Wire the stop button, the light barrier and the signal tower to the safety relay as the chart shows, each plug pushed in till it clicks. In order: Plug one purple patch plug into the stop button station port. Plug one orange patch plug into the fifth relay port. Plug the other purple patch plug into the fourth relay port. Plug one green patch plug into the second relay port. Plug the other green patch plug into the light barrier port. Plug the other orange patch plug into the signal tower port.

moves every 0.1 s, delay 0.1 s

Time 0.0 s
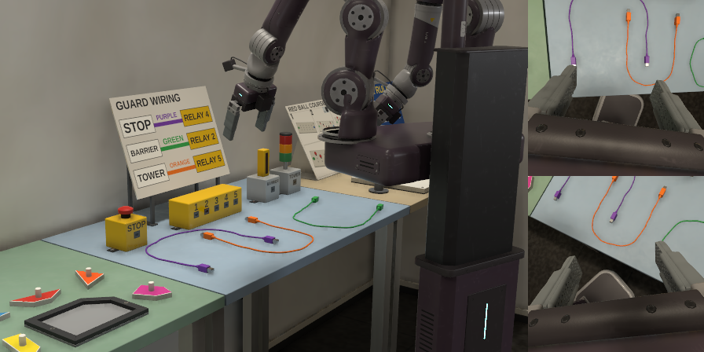C513 R563586743433574495500506600094e613477730 L489575691477590536572490569094e542467659

hold
L500499500 B503499505
B511496518
R500500501 L500500501 B521493534
B531491549
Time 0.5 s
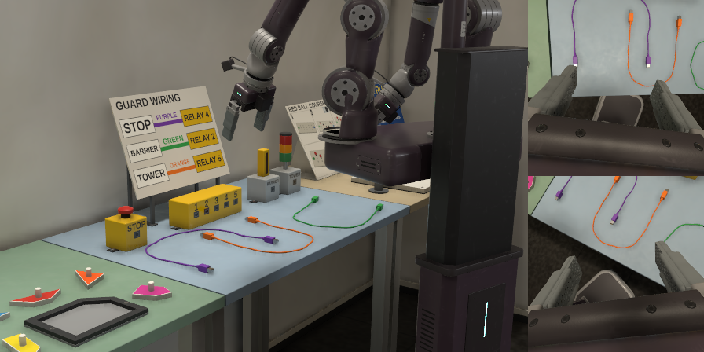C513 R558586744433574492494506600094e608477735 L488575689475590536568490572094e541467661

B538489560
B542488566
B542488567
B539489562
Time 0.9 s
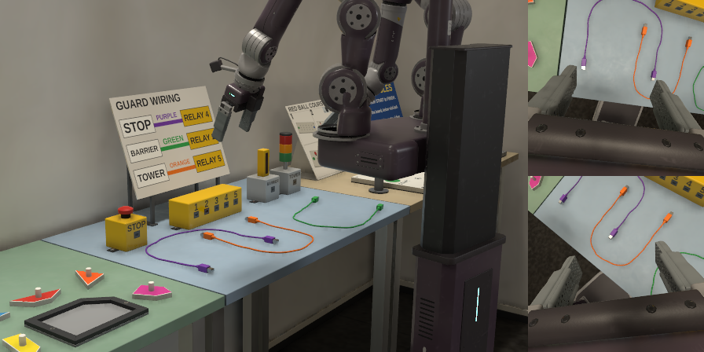C513 R539587755436574479476507597094e590477754 L479575687469590530554491584094e538467667

B533491553
B525493540
B514495523
hold
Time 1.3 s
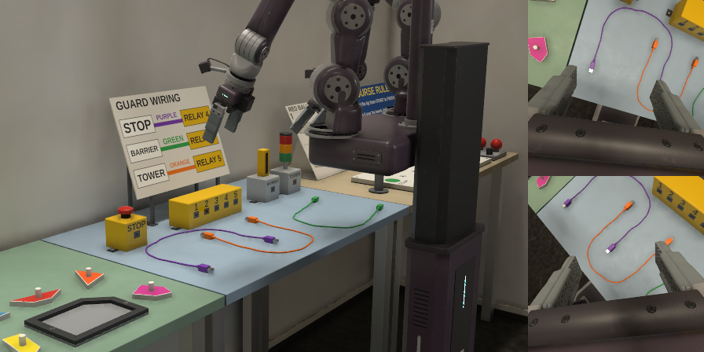C513 R525587758439574471464507593094e577477763 L474576684466591526543491590094e535467671

hold
hold
hold
R498500502
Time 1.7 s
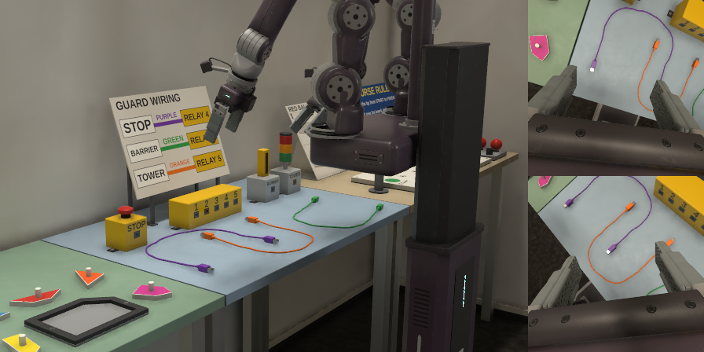C513 R526586757439574471464506593094e576477763 L475575683466590526543490590094e535467671

hold
hold
hold
hold
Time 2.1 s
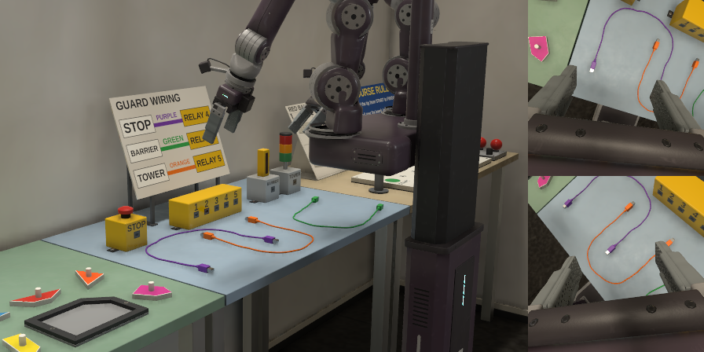C513 R525586758439574471464506593094e576477763 L475575683466590526543491590094e535467671

hold
R503502507501495497460 L497511500497501495460
R506504514502489495460 L493524499494502490460
R507507521504484492460 L490536499491503486460e444512503
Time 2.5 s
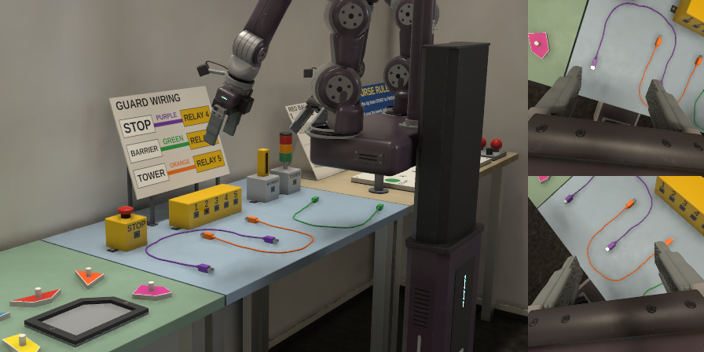C513 R527587760443576468457506590061e575477766 L474580683473594523544491590054e526467671

R509510524506480490473 L490544498489504484480
R511511526508477489500 L492550497489504484500
R513512526509475489500 L493553497488504485500
R513513526511474490500 L494553497488504486500
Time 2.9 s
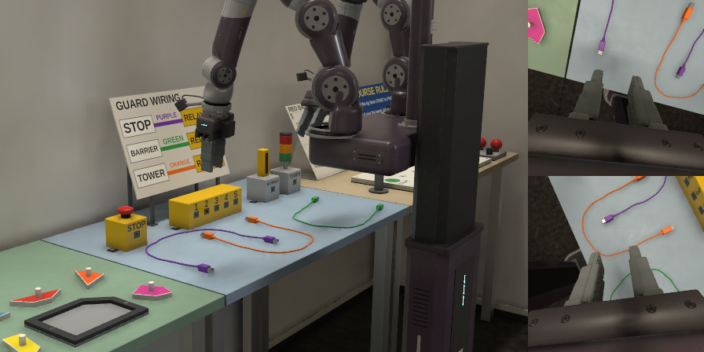C513 R531591771467586461431506572034e570477775 L470601682498600508547494588034e497479675

R512513525512474491500 L495553497489504487500
R511512525512475492500 L496553496490504488500
R511512525513475493500 L496553496491504490500
R511513525513474495500 L496551497492503492500
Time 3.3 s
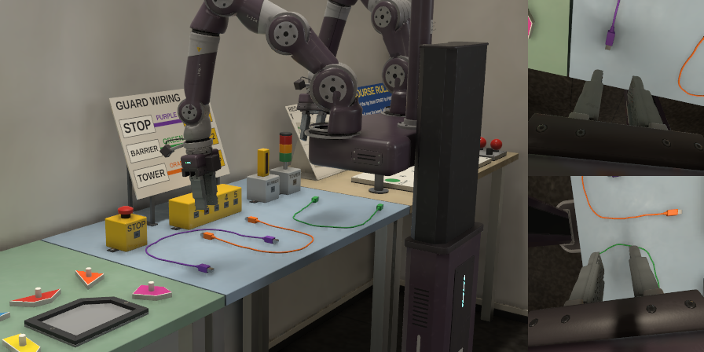C513 R535597782490595469410505543034e564480779 L467624681517598493552497585034e476500682

R510513524514474496500 L496548498493503493500
R509513524514474497500e492503500 L497540498494503495500e486545510
R508513524514475499500e491506502 L498530499496502497500
R508514525514475500500 L500515500498501499500
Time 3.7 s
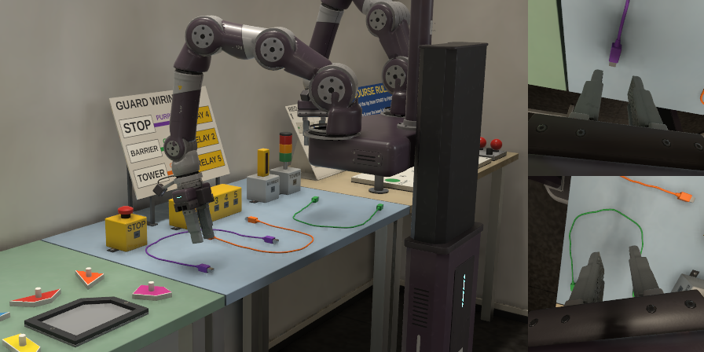C513 R539603792502599486400503507034e560483780 L465642680525595484555499583034e468520686

R507514525515474501500 Le503508500
R506514525515474502500
R506514525514474504500 L501499499
R505515525513474505500
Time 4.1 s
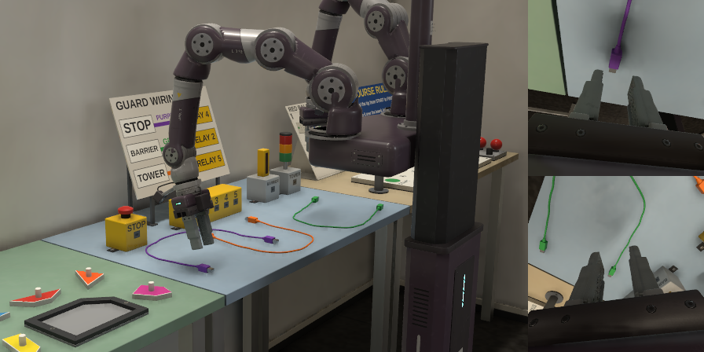C513 R541610803500600507405502469034e559486783 L465643680525595483556500583034e468521686

R503516524512475506500
R503516524512476507500 L501499500
R504516522511477507500
R504515519508480507500
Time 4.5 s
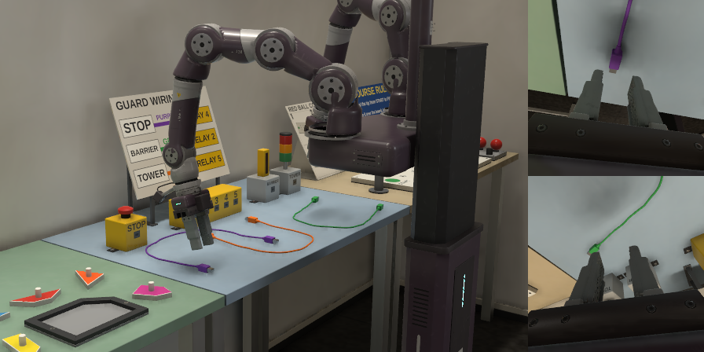C513 R542617813485597520422500438034e568497782 L465643680525595483555500583034e468521686

R503513515506485506500
R502507509504492503500
R501501503502497501500
R501499500
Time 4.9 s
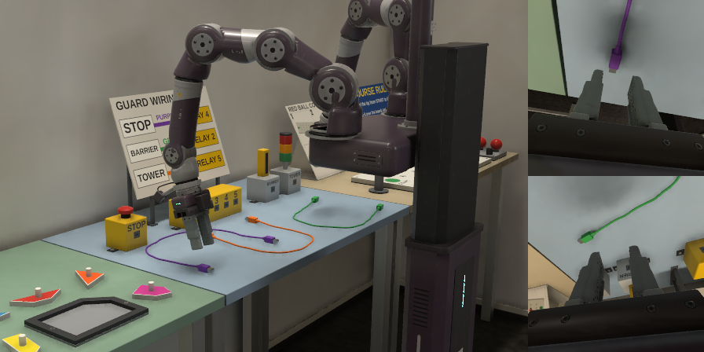C513 R542621818477595522431500427034e573503781 L465644680525595483555500583034e468521686

hold
hold
hold
R502499500 L501499500
hold
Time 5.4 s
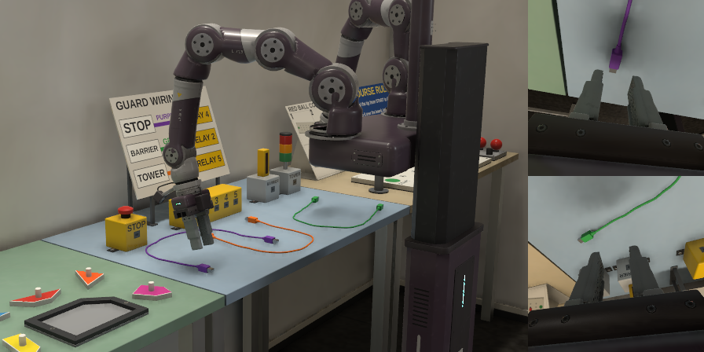C513 R542621818476595522431500427034e573503781 L465644680525595483555500583034e468521686

hold
hold
L502510498500501500500
L502521496
L501526497500502500500
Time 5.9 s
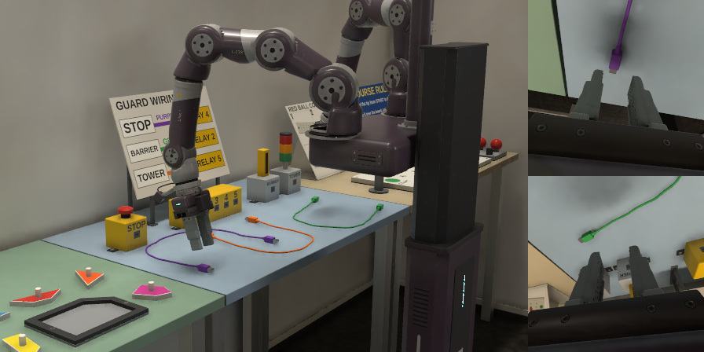C513 R543621818476595522431500427034e573503781 L466647680525595483556500583034e467525686

L500525498
L501520499
L501513499500501501466
L501506500
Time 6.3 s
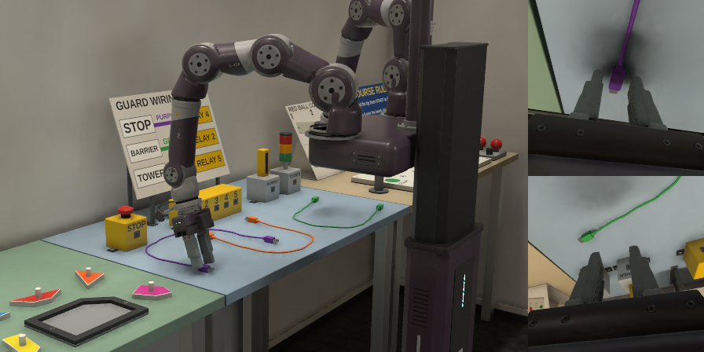C513 R543621818476595522431500427034e573503781 L466657679525595483557500582029e467534686

hold
hold
L501500500
L500494501501503499500
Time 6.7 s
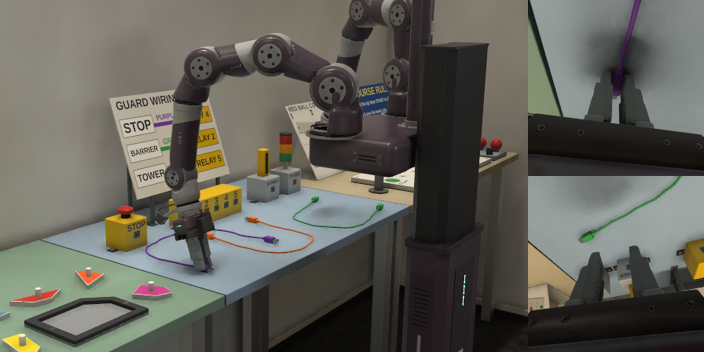C513 R543621818476595522431500427034e573503781 L466657679525595482558500581015e467534686

L499487501501507498500
L499483502503514496500
L498485503505521495500
L496487505506526495500
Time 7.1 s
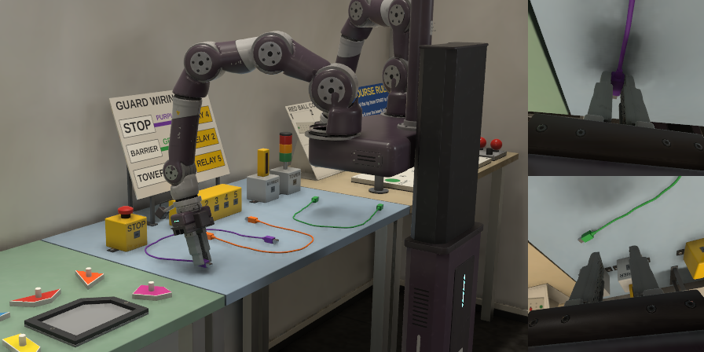C513 R543621818476595522431500427034e573503781 L465652680526595482570495571015e468530687

L495488505506528495500
L494489506507529495500
L493491507508529496500
L492493507509528497500
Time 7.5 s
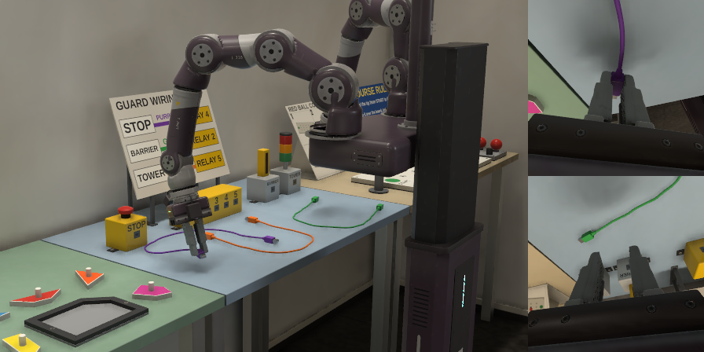C513 R543621818476595522431500428034e573503781 L462648682524595481592483535015e469526689

L492493507509528498500
L492494508509528499500
L491494509509528500500
L491495509509528501500
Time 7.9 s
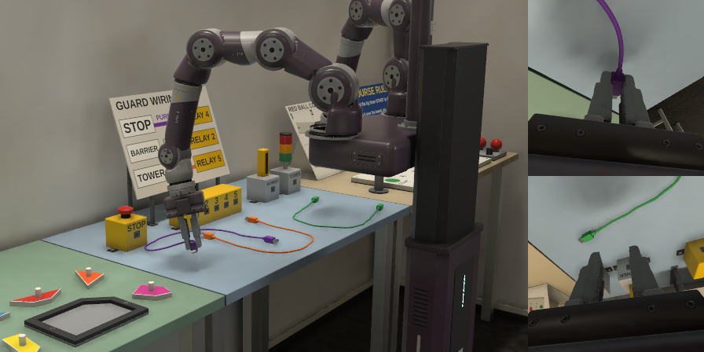C513 R543621818476595522431500427034e573503781 L458645685519597484597479492015e469523689

L490496509509529502500
L490497510509529503500
L490497510508528504500
L489497510508528505500
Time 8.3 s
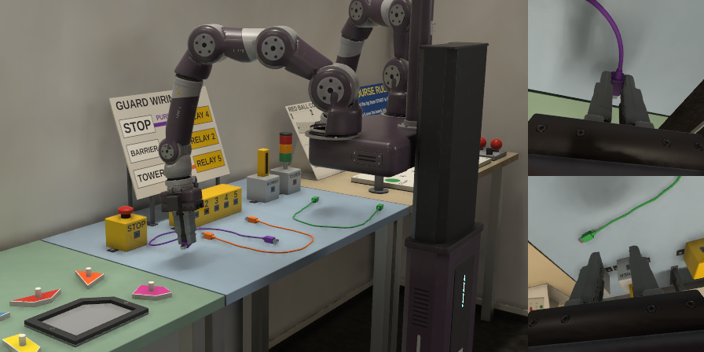C513 R543621818476595522431500427034e573503781 L454644690511599491585486450015e470521689

L489497511508529506500
L489498511507529507500
L488499511506529507500
L488499512505528508500
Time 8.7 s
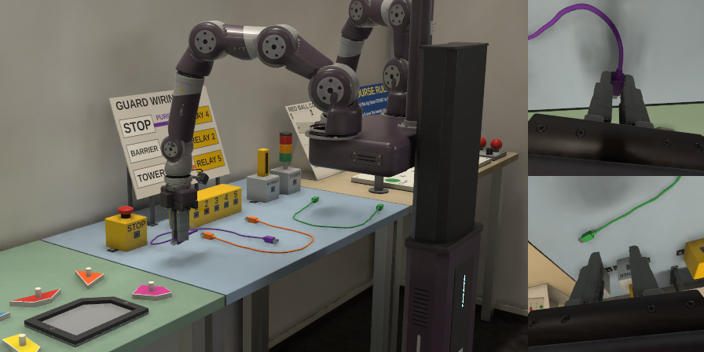C513 R543621818476595522431500427034e573503781 L449643695499600499557500418015e470520689

L488500512504528509500
L487500512503529509500
L487500512502529509500
L487501512501529509500
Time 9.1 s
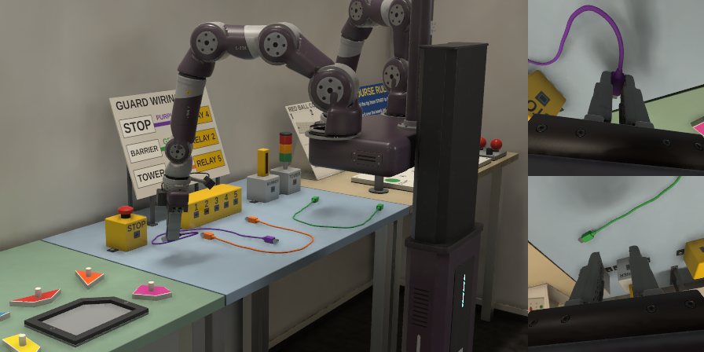C513 R543621818476595522431500427034e573503781 L443644700488599507518509402015e473522689

L487502512500529509500
L487503513499529509500
L487504513499529509500
L486505513498528509500
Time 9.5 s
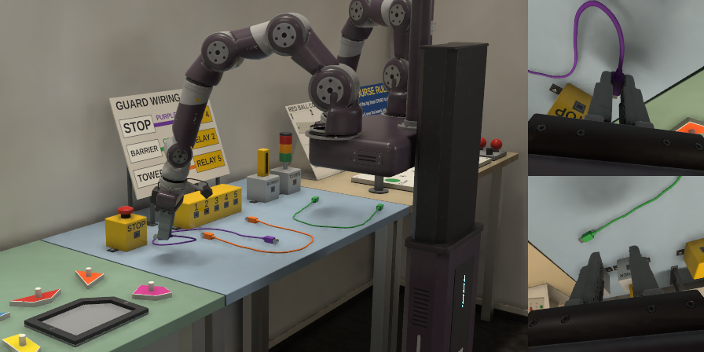C513 R543621818476595522431500428034e573503781 L437646705480597513474508404015e480529689

L487506512497525508500
L488507511498519505500
L490508510499512503500
L493504506499505502500
